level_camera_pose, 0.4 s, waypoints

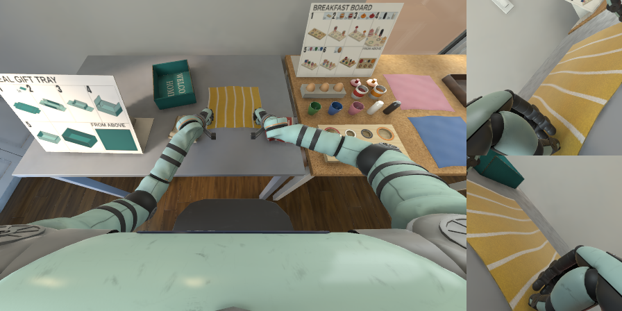R 108 589 462, -7 95 30, -21 -31 93, 4, tips 13 32 104, 17 49 105, 4 49 105. L -106 589 461, 7 95 31, -22 31 -92, 4, tips 13 -32 104, 17 -49 105, 3 -49 105. Base. Head 0 60. Camera 1403, 0 90 43, 100 0 0
R527647366493595530479469593004t500500500i500500500m500500500 L473647365507595531478531408004t500500500i500500500m500500500 B500500500 E500500

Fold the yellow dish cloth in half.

R527648364493595530479469593012t500492502i500500501m500501500 L473648364507595530478531407015t499511502
